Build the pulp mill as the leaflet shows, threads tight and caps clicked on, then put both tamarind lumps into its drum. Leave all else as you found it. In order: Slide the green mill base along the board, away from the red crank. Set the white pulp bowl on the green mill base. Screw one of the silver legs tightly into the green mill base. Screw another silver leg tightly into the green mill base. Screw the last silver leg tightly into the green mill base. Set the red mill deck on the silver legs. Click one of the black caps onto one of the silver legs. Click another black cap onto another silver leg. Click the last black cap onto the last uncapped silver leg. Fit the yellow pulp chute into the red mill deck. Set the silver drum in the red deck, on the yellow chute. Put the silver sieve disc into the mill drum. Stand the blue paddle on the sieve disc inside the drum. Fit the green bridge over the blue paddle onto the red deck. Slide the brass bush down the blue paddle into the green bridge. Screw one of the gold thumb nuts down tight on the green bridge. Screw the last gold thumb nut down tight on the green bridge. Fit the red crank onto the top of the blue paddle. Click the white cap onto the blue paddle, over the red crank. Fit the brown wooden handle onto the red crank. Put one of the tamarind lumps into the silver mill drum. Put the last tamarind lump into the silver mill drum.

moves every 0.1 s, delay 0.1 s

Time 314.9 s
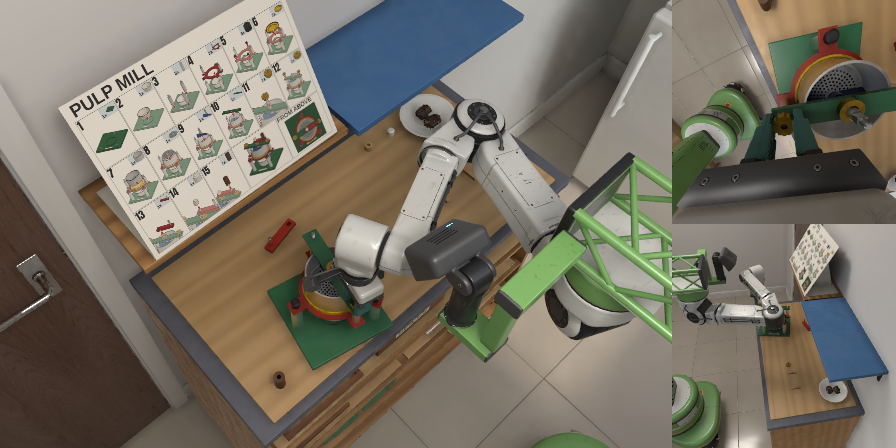C558 R515792387500600500456500590027e570743453

R501499499500550500500
R501499499500553500500
R501499499500554500500e501491500
R501499499500554500500
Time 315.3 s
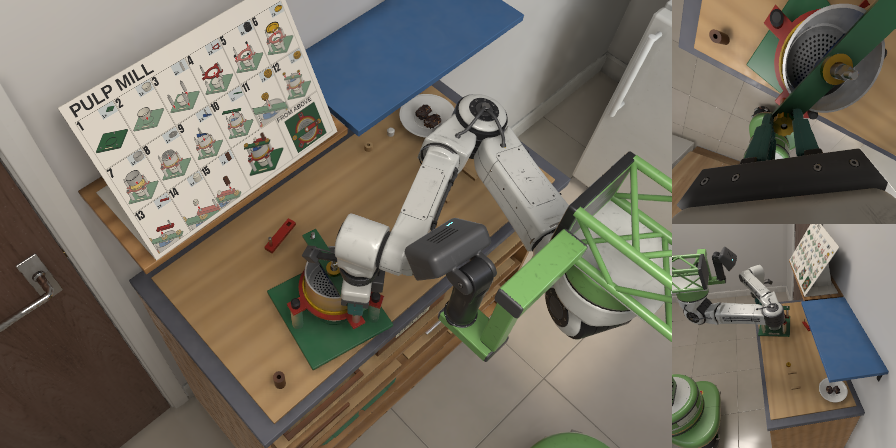C558 R515792387500600500524500597027e570740453

R501499499500554500500
R501499498500554500500e500490499
R501499498500554500500
R501499498500553500500
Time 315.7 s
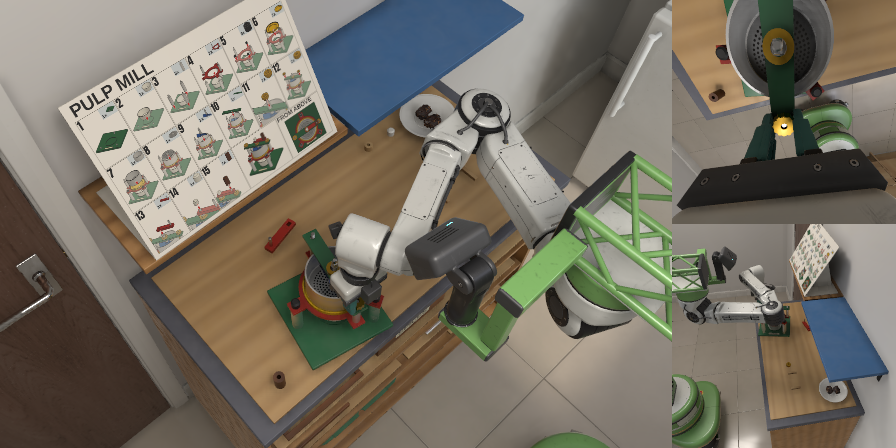C558 R515792388500600500585500552027e571737453

R501499498499553499500e501488499
R500499498499554499500
R500499498500554500500
R500499498500554500500
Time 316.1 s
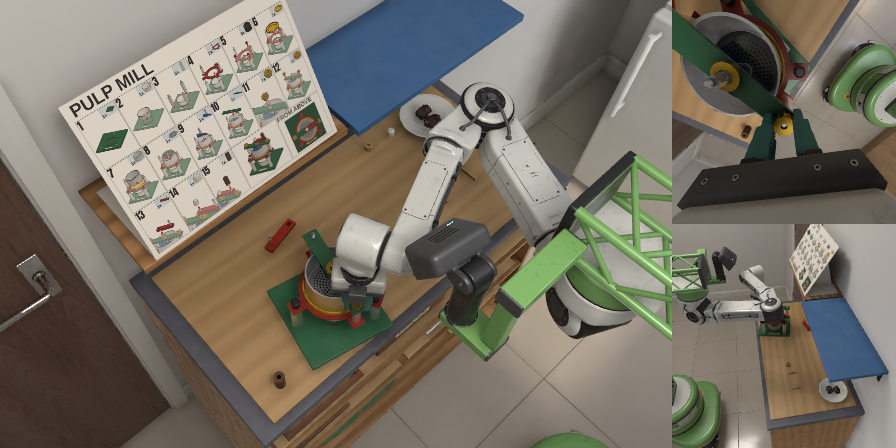C558 R515792388500600500598500479027e572732453

R500499498499554500500e500490498
R500499498499554500500
R499499498499554500500
R499499498500554500500e499489497
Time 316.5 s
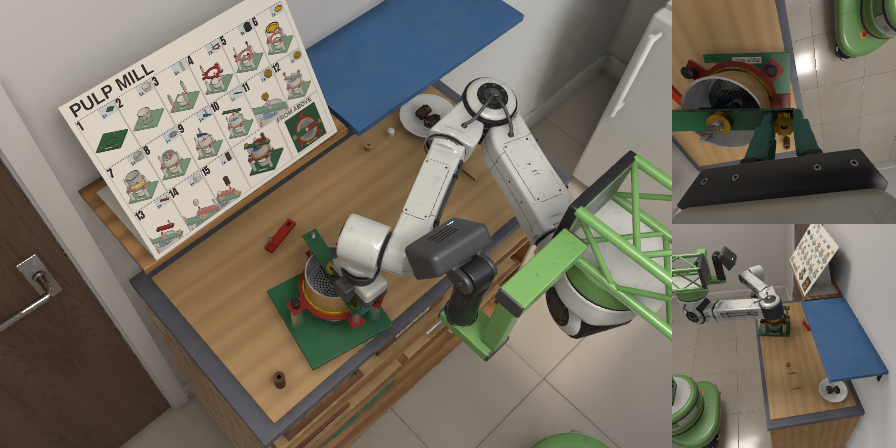C558 R516792388500600500555500417027e572729452

R499499498499554500500
R499499498499554500500
R499499499499554500500e500488497
R499499499499554500500
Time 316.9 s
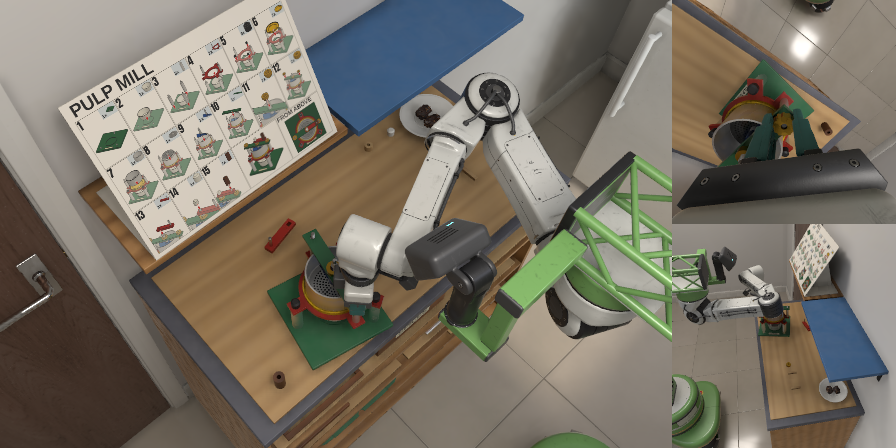C558 R516792387500600500491500400027e572725452

R499499499500554500500
R499499499500553500500e500489497
R499499499500553500500
R499499499500553500500
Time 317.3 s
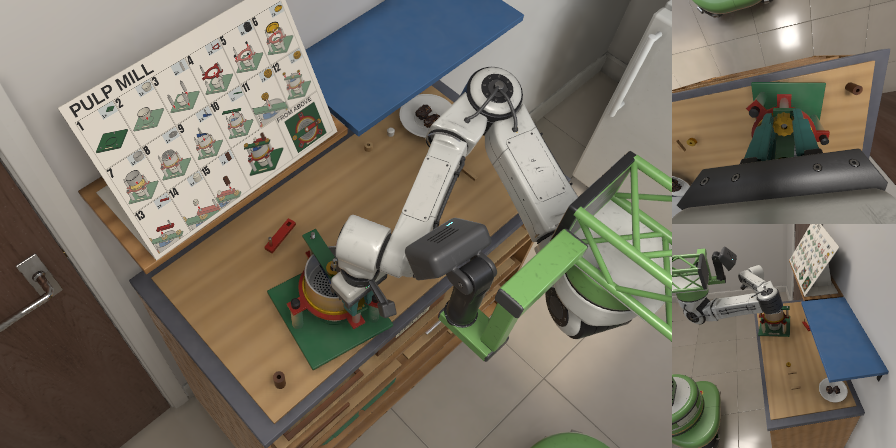C558 R515792387500600500418500442027e572720450

R499499500500552500500e501488497
R500499500500545500500
R500499500500535500500
R500499500500520500500
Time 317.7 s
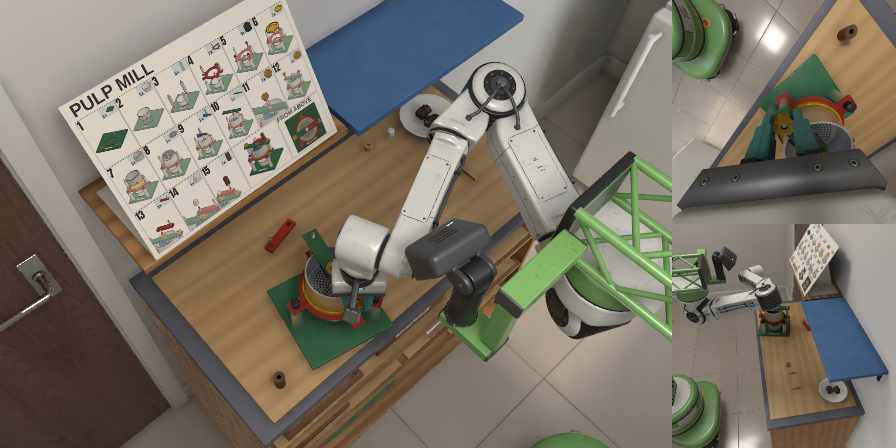C558 R515792387500600500400500501027e572716449

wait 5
R500498500
hold
hold
R501498500500500501512
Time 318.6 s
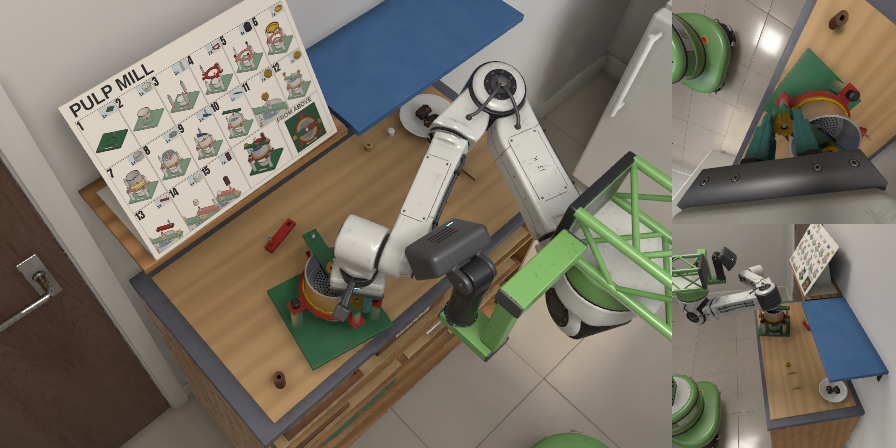C558 R515792387500600500402500518027e572715449

hold
R500498500
hold
hold
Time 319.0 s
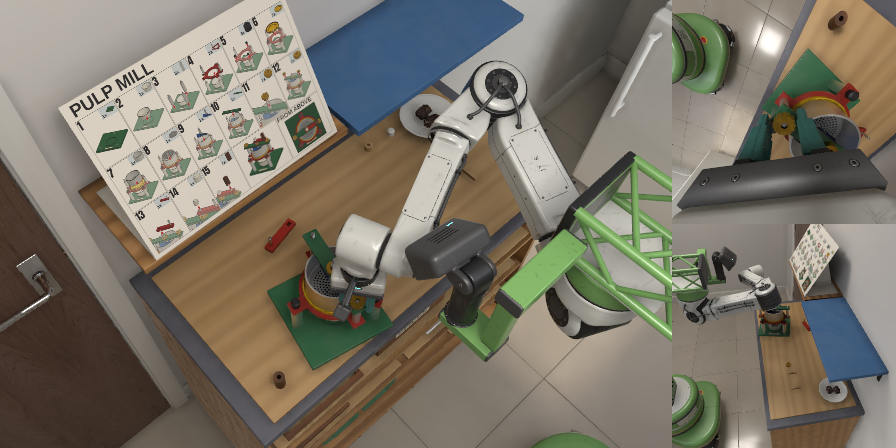C558 R515792387500600500402500518039e572715449

hold
R500500500500497500500
R500500500500485500500e499501500
R500500499500471500500
